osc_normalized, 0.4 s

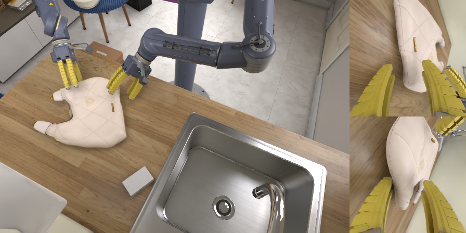R 669 -282 964, 62 49 -61, 50 34 79, 71. L 630 -107 962, 57 -41 -72, 41 -61 68, 69. Camera 1042 239 1656, -48 -14 -87, -33 94 3

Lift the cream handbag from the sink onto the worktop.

[-0.248, -0.200, 0.270, 0.000, 0.000, 0.000, -0.26, -0.257, 0.188, 0.268, 0.000, 0.000, 0.000, -0.23]
